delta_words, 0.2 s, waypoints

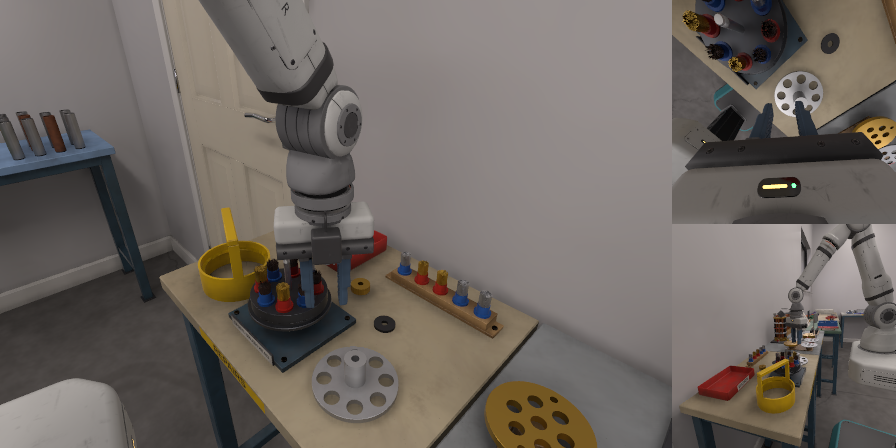R -16 309 383, 1 100 0, 99 -1 11, 31. Base. Camera 1243, -1 47 88, 100 1 0

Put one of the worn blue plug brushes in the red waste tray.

R left 44 up 18 away 32 ccw 13 B500500500
